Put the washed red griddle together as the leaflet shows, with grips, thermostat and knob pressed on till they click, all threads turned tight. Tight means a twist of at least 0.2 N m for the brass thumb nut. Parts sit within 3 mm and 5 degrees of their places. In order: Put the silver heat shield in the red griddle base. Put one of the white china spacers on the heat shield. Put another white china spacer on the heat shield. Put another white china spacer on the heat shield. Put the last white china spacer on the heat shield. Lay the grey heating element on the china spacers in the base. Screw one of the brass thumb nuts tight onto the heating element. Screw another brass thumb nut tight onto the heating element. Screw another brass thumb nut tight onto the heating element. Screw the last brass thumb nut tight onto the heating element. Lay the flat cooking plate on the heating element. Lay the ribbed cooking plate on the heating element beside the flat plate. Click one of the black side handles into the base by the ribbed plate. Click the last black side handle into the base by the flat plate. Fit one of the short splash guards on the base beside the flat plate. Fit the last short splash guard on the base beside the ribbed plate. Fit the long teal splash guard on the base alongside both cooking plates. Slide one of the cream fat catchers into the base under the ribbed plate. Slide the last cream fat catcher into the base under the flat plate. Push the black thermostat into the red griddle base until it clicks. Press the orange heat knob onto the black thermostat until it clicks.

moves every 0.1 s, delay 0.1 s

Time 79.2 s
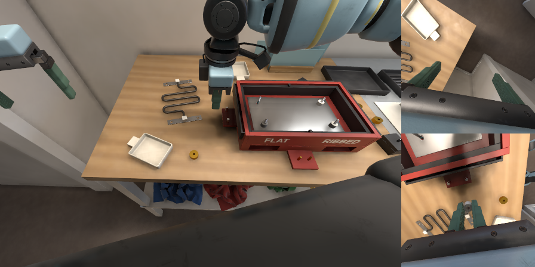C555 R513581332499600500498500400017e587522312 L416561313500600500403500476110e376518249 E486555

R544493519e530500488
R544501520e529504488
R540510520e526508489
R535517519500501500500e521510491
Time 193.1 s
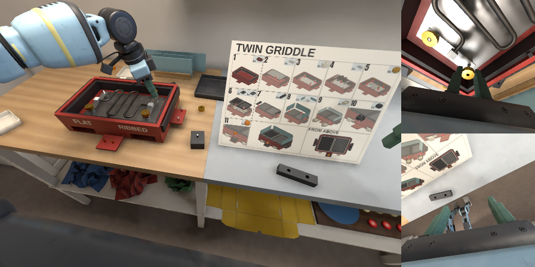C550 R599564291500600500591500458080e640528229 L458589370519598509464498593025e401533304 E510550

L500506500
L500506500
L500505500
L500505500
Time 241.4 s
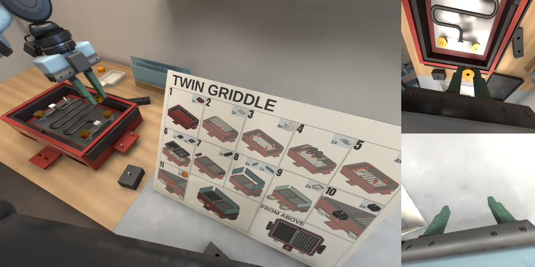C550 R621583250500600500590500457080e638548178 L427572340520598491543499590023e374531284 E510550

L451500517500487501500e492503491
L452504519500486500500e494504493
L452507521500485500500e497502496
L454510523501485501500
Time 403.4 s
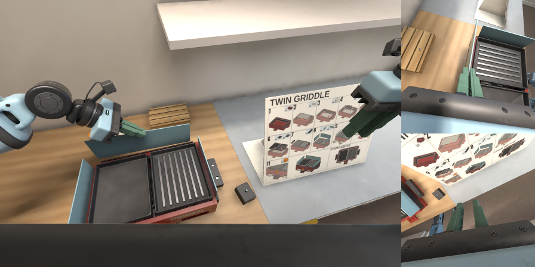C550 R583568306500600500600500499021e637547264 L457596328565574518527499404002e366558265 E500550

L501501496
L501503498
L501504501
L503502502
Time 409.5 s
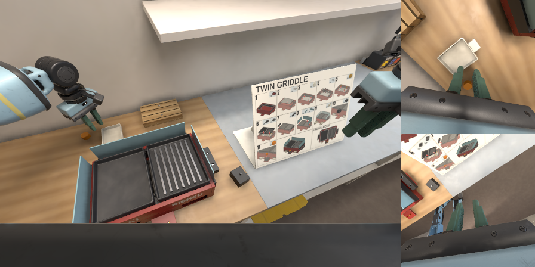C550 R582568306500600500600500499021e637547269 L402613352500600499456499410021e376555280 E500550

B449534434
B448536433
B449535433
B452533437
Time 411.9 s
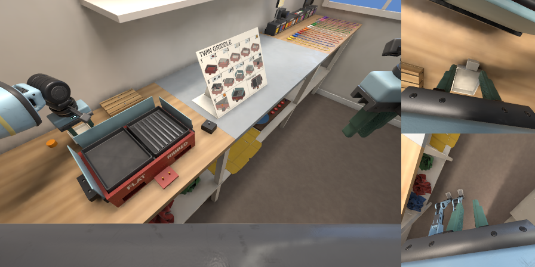C550 R583568306500600500600500499021e637547264 L386624352490599509436500423048e372557274 E500550

L493505500501503501500
hold
hold
hold
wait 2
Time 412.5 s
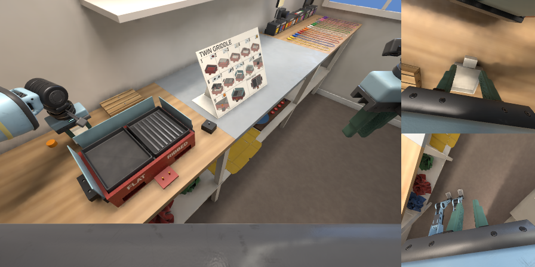C550 R583568306500600500600500499021e637547264 L383626352489599510434500425048e371558273 E500550

hold
L501499500
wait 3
L500510498
L499519497
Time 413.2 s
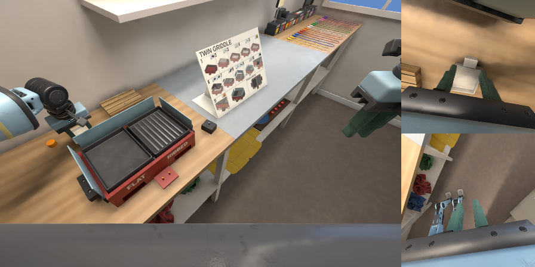C550 R583568306500600500600500499021e637547264 L384625352489599510434500425048e371558273 E500550

L499520497
L499517498
L498521499500500502500e502504502
L497524499
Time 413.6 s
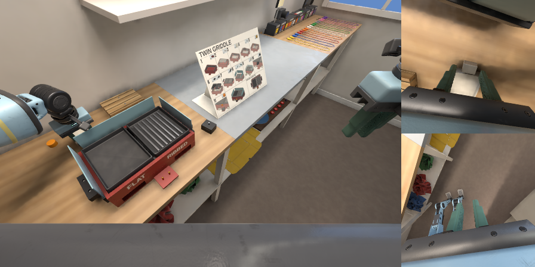C550 R582568306500600500600500499021e637547264 L384630351490599510434501425048e371560273 E500550

L498520499
L497515499503500507460
L496511499504500508460
L497509500505500508460
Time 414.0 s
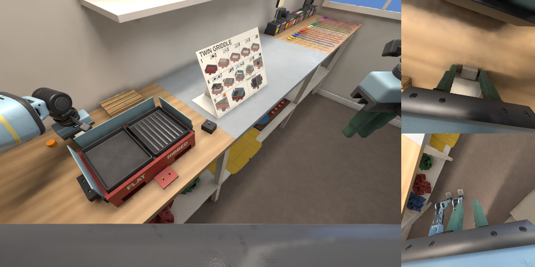C550 R583568306500600500600500499021e637547264 L384634351495600506434501425044e372561274 E500550

L497509500504501508468
L497509500504501508500
hold
hold
L497495498
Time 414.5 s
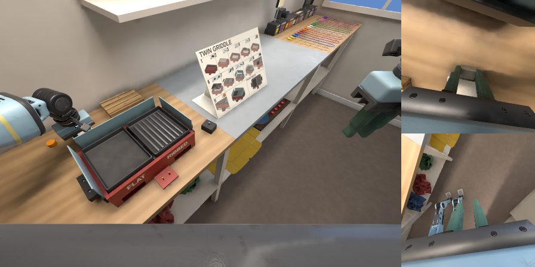C550 R583568306500600500600500499021e637547264 L384634351495600507434502425031e372561274 E500550

L498480497
L505463493
L508452488503500504500
L512449487
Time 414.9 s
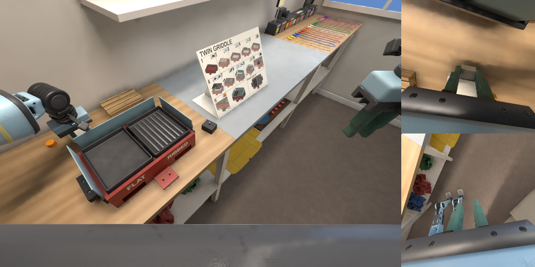C550 R583568306500600500600500499021e637547264 L385626349488599510434500425031e370558271 E500550

L516452486499499500500e493481492
L521455484499499500500
L527457482500498500500
L535463481
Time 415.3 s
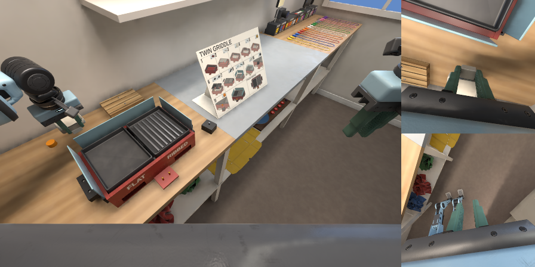C550 R583568306500600500600500499021e637547264 L391605343487599511435500424031e366550267 E500550

L539468481500499501500
L544475482499499501500
L547480482e511492517
L549486482500499500500e514492519
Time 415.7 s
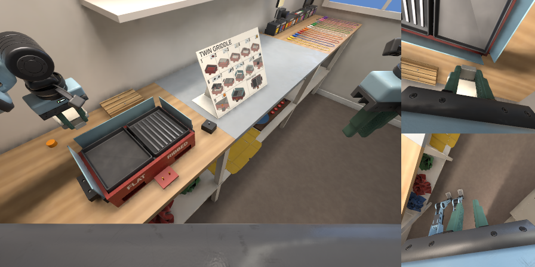C550 R583568306500600500600500499021e637547264 L408591335485598511437499423031e368547270 E500550

L550489483
L551493483500499500500
L551498484e524493527
L552500485500499501500e528485528
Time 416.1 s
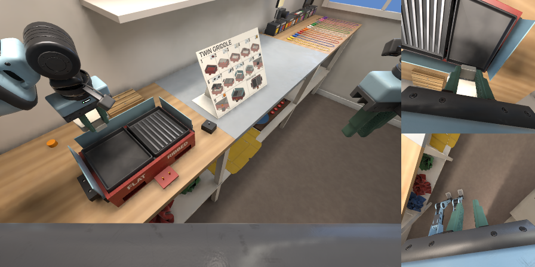C550 R583568306500600500600500499021e637547264 L430586328485598511438499422031e375545280 E500550

L552501485500498501500e532480527
L551503486e535485526
L552507486500499500500e540495527
L551510487e542502526
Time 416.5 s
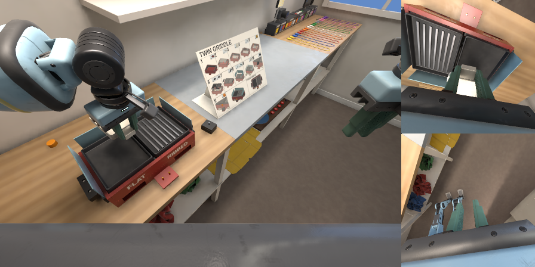C550 R583568306500600500600500499021e637547264 L453586321483598511439499420031e389538292 E500550

L551510488500499500500e544496522
L551514489500499500500e547492519
L550516490501499500500e547497516
L548522491501499500500e548508514
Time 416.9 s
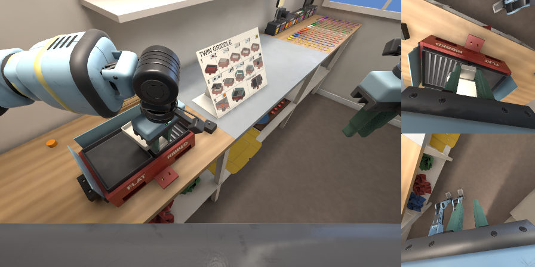C550 R583568306500600500600500499021e637547264 L476591316482598510441498419031e409536302 E500550

L546525493501499500500
L544530495500499500500
L540535497500499500500
L532541500501499500500
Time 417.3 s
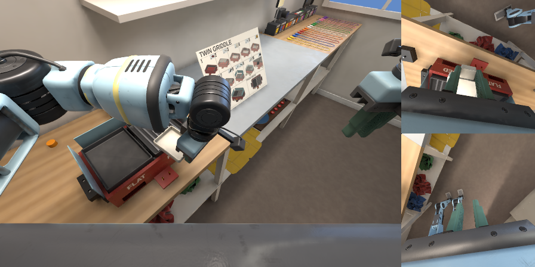C550 R583568306500600500600500499021e637547264 L496602313481598511442498418031e430541307 E500550

L525545504501499500500
L516548507
L509548509501499500500
L504539508
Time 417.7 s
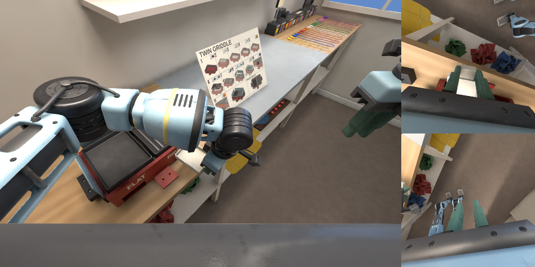C550 R583568306500600500600500499021e637547264 L508622314480597511444498417031e443553307 E500550

L502526505
L500513503500500500500
L500504501
hold
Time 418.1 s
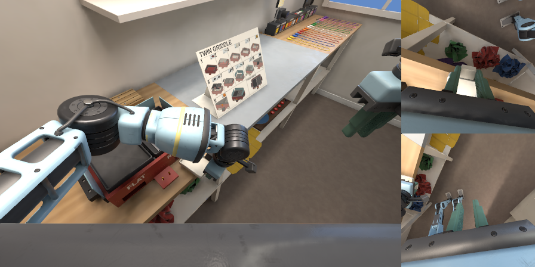C550 R583568306500600500600500499021e637547264 L509634316480597511444498417031e446561306 E500550

hold
hold
L499498501500500499500
L499496502499500498500
L499495502499500497500
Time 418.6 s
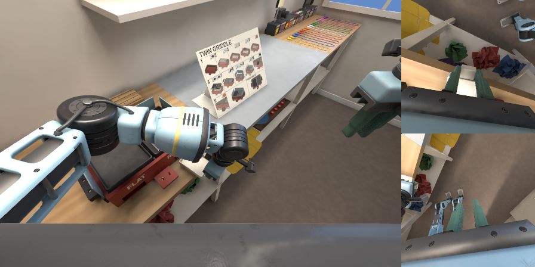C550 R583568306500600500600500499021e637547264 L509634317481598511444499417031e446561306 E500550

L499495502499500497500
L499495502498500497500
L499495502
L498497503500500499500
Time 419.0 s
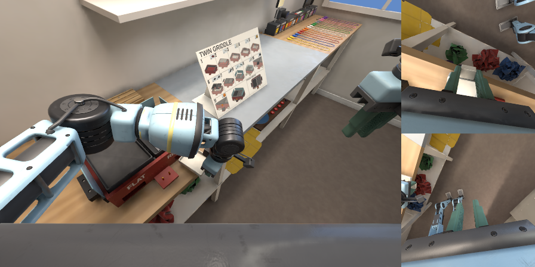C550 R583568306500600500600500499021e637547264 L509632318486599509444499417031e442560306 E500550

L496499504500500499500
L496500504
L496500504
L496501507
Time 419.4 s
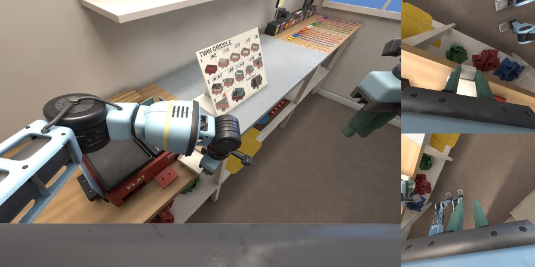C550 R583568306500600500600500499021e637547264 L508631318487599508444500417031e440560307 E500550

L500500500
L499501500
hold
hold
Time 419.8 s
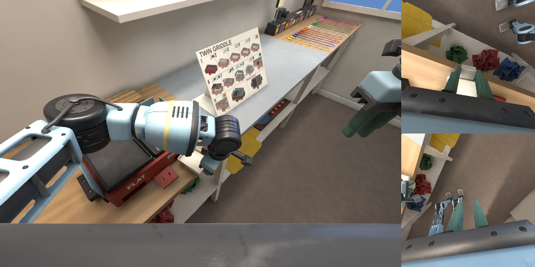C550 R583568306500600500600500499021e637547264 L508631318487599508444500417031e440560306 E500550

hold
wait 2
L500500500
L501500499
L501498499
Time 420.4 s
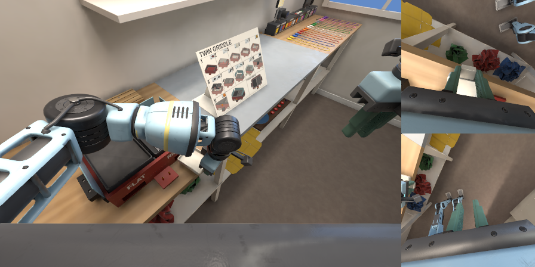C550 R583568306500600500600500499021e637547264 L508631318487599508444500417031e440560306 E500550

L500497500
L498497501
L497499503
L497499505
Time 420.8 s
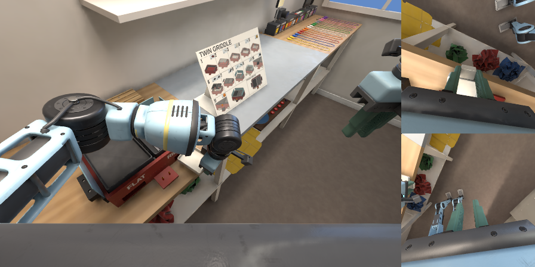C550 R583568306500600500600500499021e637547264 L508630318487599508444499417031e440560306 E500550

L496500507501499501500
L499500500501500501500
hold
hold
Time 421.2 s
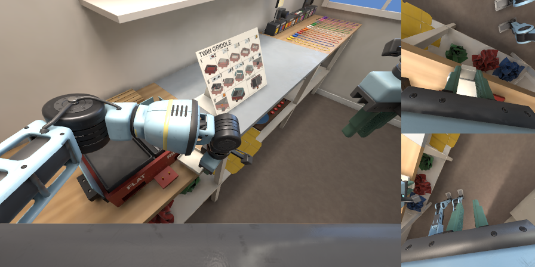C550 R582568306500600500600500499021e637547264 L507630318487599508444499417031e440560307 E500550

hold
hold
hold
L500500501
L501500501501499501500
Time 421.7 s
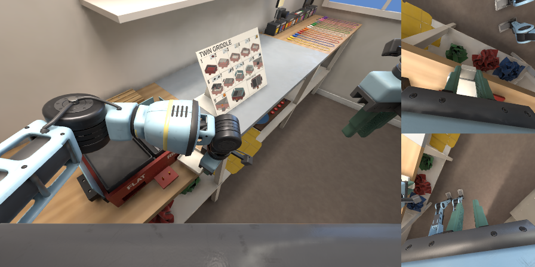C550 R583568306500600500600500499021e637547264 L508630318487599508444499417031e440560306 E500550

L502502500
L501504500
L501505500
L500505500
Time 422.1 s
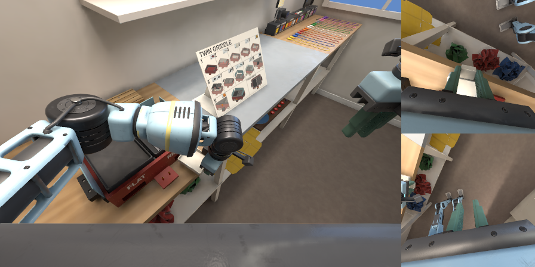C550 R583568306500600500600500499021e637547264 L508631318486599509445500416031e441560306 E500550

L498503501
L497501503
L497500504
L496500507
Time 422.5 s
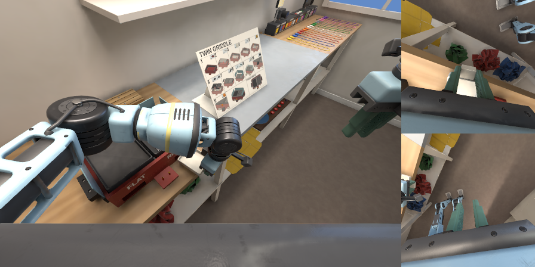C550 R583568306500600500600500499021e637547264 L508632319486599509445499417031e441561306 E500550

L500500500
L499500500
hold
hold
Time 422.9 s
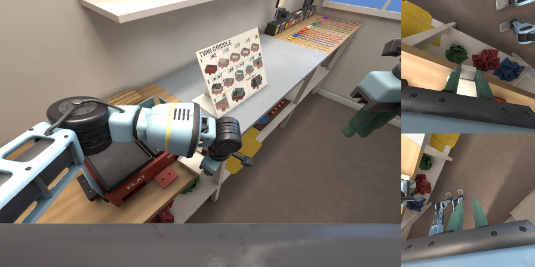C550 R583568306500600500600500499021e637547264 L508632318486599509445500417031e441561306 E500550

hold
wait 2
L500500500
L502499499501500499500
L502498500
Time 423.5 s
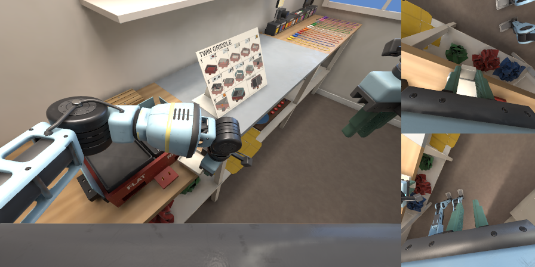C550 R583568306500600500600500499021e637547264 L508632318486599509445500417031e441561306 E500550

L502496502
L500497503
L498499503
L497500505
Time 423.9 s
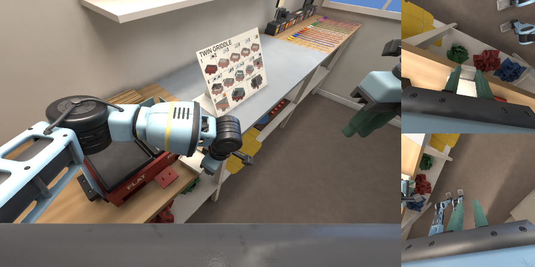C550 R583568306500600500600500499021e637547264 L508631319487599509445501417031e441561306 E500550

L496500507
L499500500
hold
L499501500
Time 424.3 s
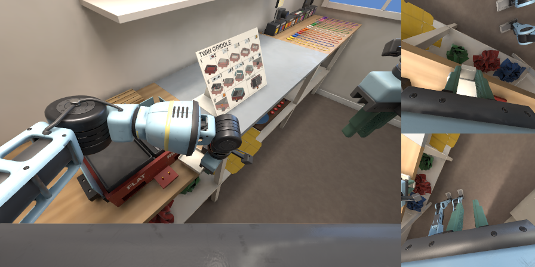C550 R582568306500600500600500499021e637547264 L508631319487599509445501417031e440561306 E500550

hold
hold
hold
hold
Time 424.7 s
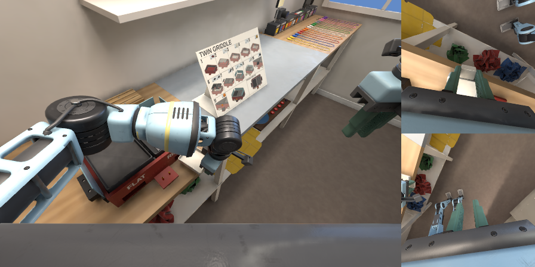C550 R583568306500600500600500499021e637547264 L508631319487599509445501417031e441561306 E500550

L500500500499500501500
L501500499
L500500497499500500500
L498500496
L496500498
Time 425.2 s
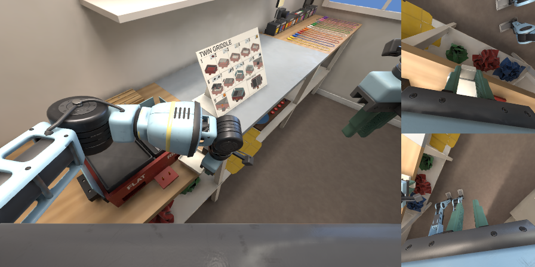C550 R583568306500600500600500499021e637547264 L508631318486599508445499417031e441561306 E500550

L496500501
L497500504
L497500506
L500500500
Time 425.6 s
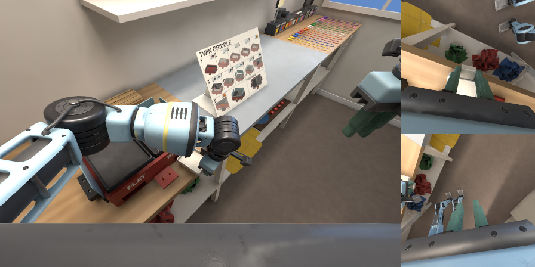C550 R583568306500600500600500499021e637547264 L507631318487599508444499417031e440561306 E500550

L499500500
hold
hold
hold
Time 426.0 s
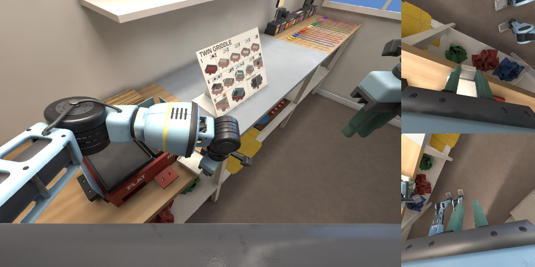C550 R583568306500600500600500499021e637547264 L507631318487599508444499417031e440562306 E500550

hold
hold
L500500500
L501499499501500500500
L502498500
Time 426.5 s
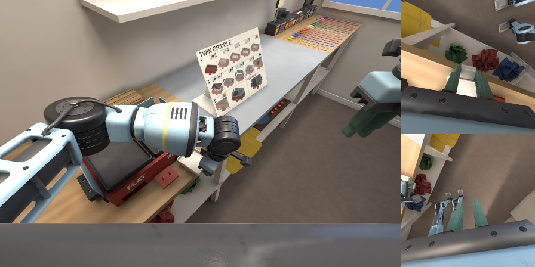C550 R583568306500600500600500499021e637547264 L507631318487599508445499417031e440562306 E500550

L503496501
L502494501
L501495501
L498498502
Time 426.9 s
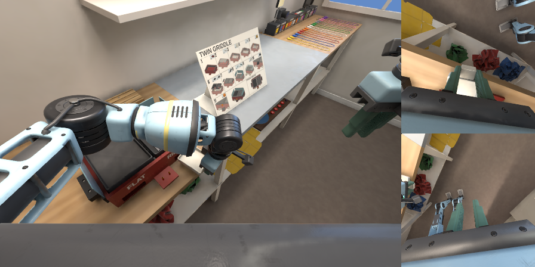C550 R583568306500600500600500499021e637547264 L508629318487599509444500417031e440561306 E500550

L497500504
L497500505
L500500500500500500500
L499501500
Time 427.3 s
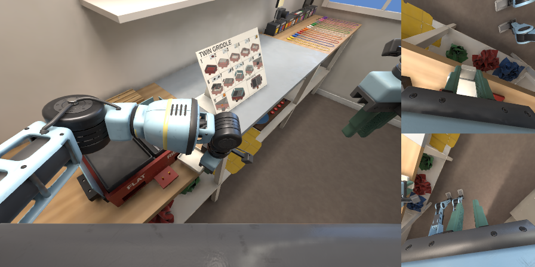C550 R582568306500600500600500499021e637547264 L508629319487599508445500417031e440561307 E500550

hold
hold
hold
hold
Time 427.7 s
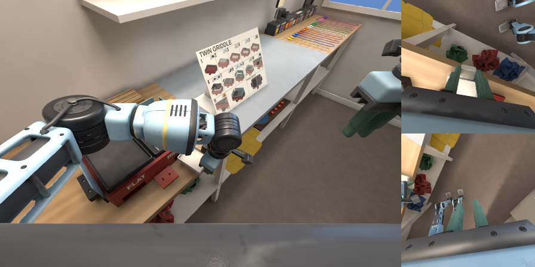C550 R583568306500600500600500499021e637547264 L508629318487599508444500417031e440561306 E500550

L499500500501500501500
hold
L501499500
L501501499501499501500
L501504499
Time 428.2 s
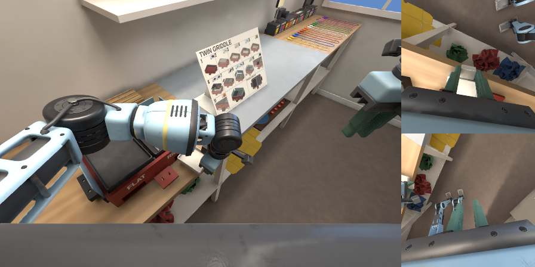C550 R583568306500600500600500499021e637547264 L508629318487599509444500417031e440561306 E500550

L500506499
L500505500
L500505501
L501505501
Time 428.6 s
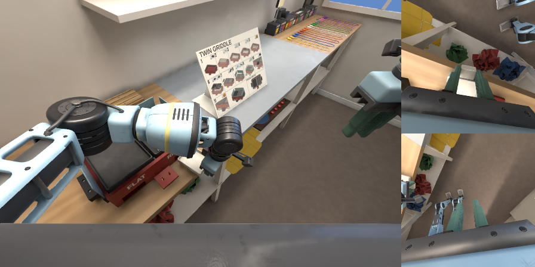C550 R583568306500600500600500499021e637547264 L508631318486599509445500417031e441562306 E500550

L500505500
L498503501
L497501503
L497500505
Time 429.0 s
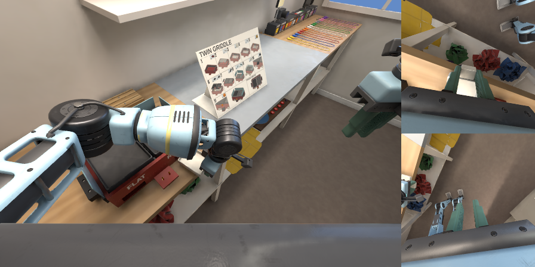C550 R583568306500600500600500499021e637547264 L508633318486599510445500417031e441563306 E500550

L497500506
L500500500500500500500
hold
hold
